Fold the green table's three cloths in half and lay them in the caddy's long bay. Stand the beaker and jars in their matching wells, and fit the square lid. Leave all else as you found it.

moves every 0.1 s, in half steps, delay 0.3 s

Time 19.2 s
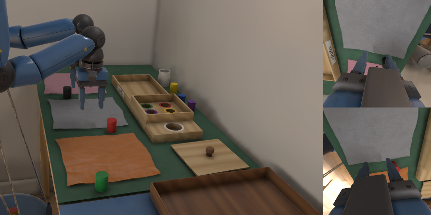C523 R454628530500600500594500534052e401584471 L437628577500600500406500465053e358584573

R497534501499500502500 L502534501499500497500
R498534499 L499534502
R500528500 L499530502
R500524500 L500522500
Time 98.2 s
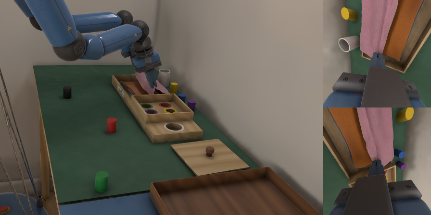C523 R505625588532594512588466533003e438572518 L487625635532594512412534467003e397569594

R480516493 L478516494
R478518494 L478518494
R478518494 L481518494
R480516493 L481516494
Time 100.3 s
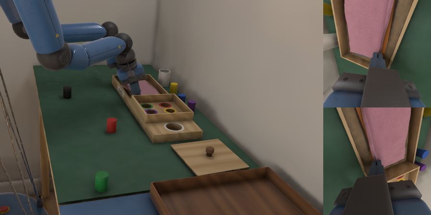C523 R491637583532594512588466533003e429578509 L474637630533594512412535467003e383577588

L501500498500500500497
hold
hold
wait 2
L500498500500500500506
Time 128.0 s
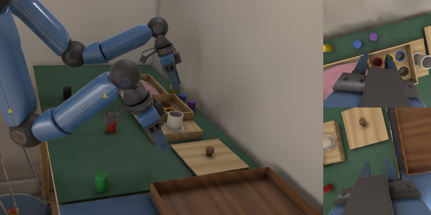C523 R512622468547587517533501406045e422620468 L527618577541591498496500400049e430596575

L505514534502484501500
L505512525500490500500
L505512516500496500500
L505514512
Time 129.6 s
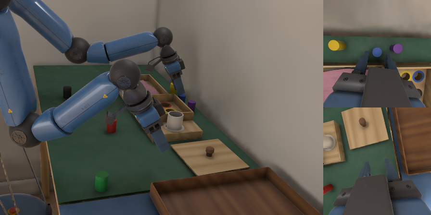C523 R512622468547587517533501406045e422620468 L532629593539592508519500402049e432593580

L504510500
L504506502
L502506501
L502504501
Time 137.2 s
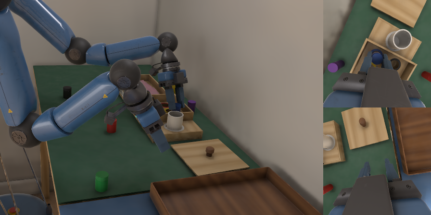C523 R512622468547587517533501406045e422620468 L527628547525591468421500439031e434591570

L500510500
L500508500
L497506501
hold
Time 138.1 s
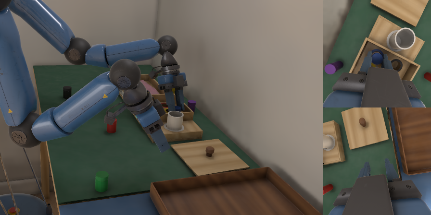C523 R512622468547587517533501406045e422620468 L527631547525591468421500439031e434591570

L500508500
L500508500
L498510499
L498510499
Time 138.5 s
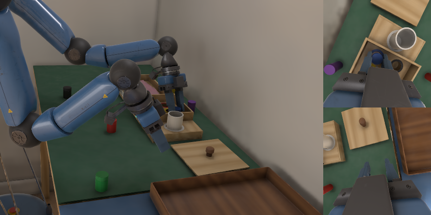C523 R512622468547587517533501406045e422620468 L527632547525591468421500439031e434591570

L500508500
L500506500
hold
hold
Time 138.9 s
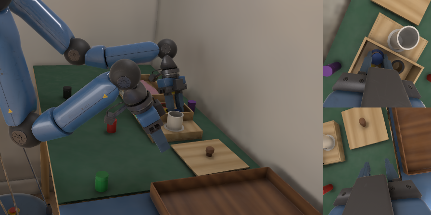C523 R512622468547587517533501406045e422620468 L527634547525591468421500439031e434592570

L500500500500500500510
L500500500500500500509
hold
L500498500
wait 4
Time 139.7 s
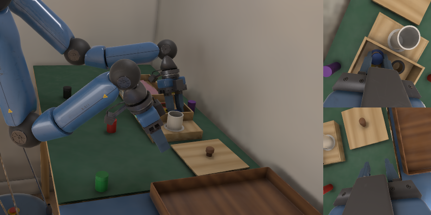C523 R512622468547587517533501406045e422620468 L527634547525591468421500439031e434592570

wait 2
L499492502
L499484502
L499480502
L500478500
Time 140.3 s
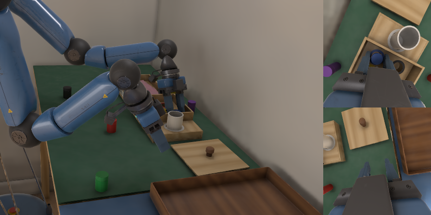C523 R512622468547587517533501406045e422620468 L527634547525591468421500439040e434592570

L500474500
L497474501
L499476502
L499476502
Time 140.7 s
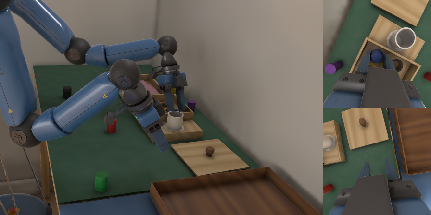C523 R512622468547587517533501406045e422620468 L527629547525591468421500439040e434591570

L499480502
L499484502
L499488506499498502500
L502490510500492500500
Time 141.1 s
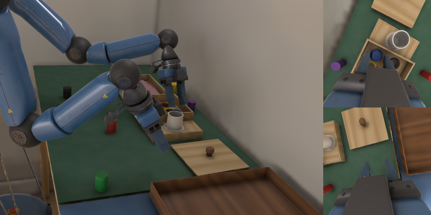C523 R512622468547587517533501406045e422620468 L527624547525591468421500439040e435590570

L505492516500486500500
L504494522498480499503
L506494528498474499500
L508496529500470500505
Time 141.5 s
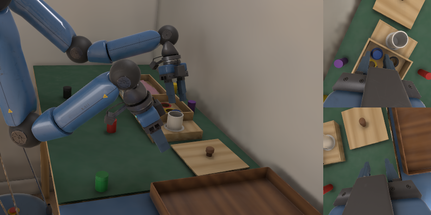C523 R512622468547587517533501406045e422620468 L527622549526591469423500436040e435590571

L509494531501470498500
L508496533499470497500
L509498531498470499500
L510498530500470500500
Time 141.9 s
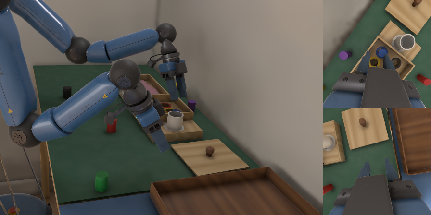C523 R512622468547587517533501406045e422620468 L529620555532591474438500422045e434592572

L509498527500472500500
L509500527501472498503
L511502528501470498500
L511502528499468497500
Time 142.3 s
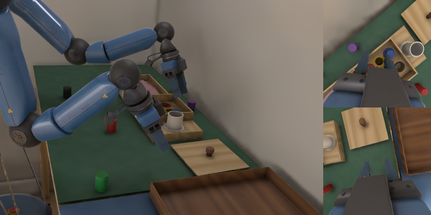C523 R512622468547587517533501406045e422620468 L531620562538591482458500409045e433592573

L510502530499468497500
L510502530501468498500
L512502529501470498500
L511504526499472497500
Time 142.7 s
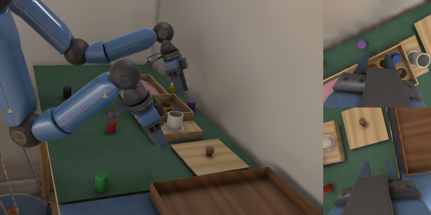C523 R512622468547587517533501406045e422620468 L533620568543590491480500402048e432593574

L511504523499476497500
L510504521500480500500
L508504515500484500500
L506504510501490498500
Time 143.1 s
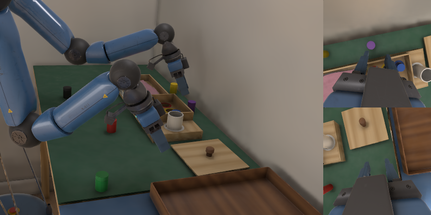C523 R512622468547587517533501406045e422620468 L536621574545589501502499400048e433592574

L505506507
L506508505
L504510505
L503510504
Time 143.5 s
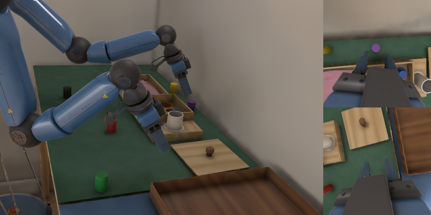C523 R512622468547587517533501406045e422620468 L537622577545589505512500401048e434591574

L502510501
L502506501
L502502501
hold
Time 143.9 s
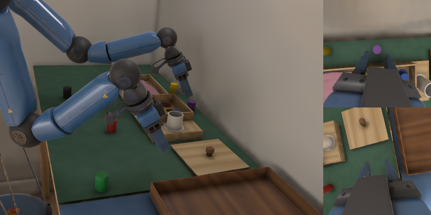C523 R512622468547587517533501406045e422620468 L539625578545589506512500401048e434591574

hold
hold
L504510500
L511520501
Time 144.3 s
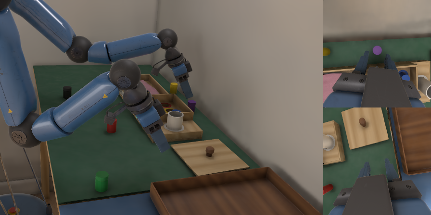C523 R512622468547587517533501406045e422620468 L539625578545589505512500401048e435591574

L513526502
L515528501
L515526501
L513520502
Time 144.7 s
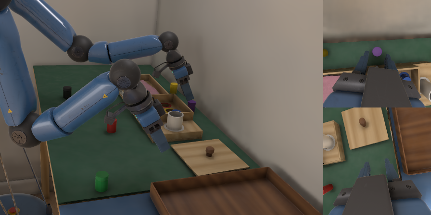C523 R512622468547587517533501406045e422620468 L541629579545589506512500401048e436589574

L508514502
L504510500
L504506500
L503506499
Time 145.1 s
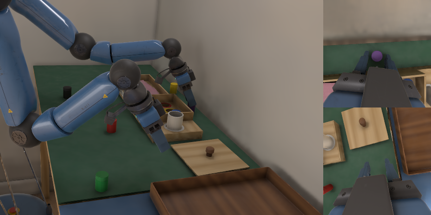C523 R512622468547587517533501406045e422620468 L544634579545589506512500401048e438587574

L502504501
L502504501
hold
hold
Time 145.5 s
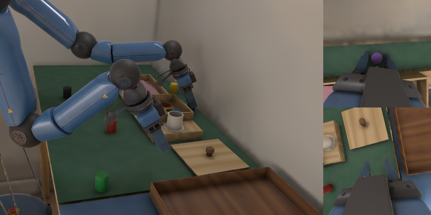C523 R512622468547587517533501406045e422620468 L545636579545589506512500401048e438586574

hold
L498500499500500500496
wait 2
L500500500500500500496
L500500500500500500496
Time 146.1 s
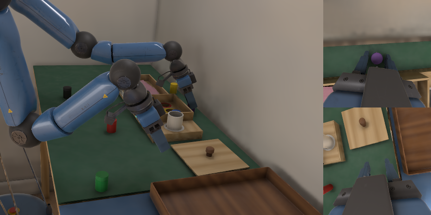C523 R512622468547587517533501406045e422620468 L545636579545589505512500401046e438586575

L500498500500500500496
L500498500500500500496
L500498500500500500496
L500500500500500500496
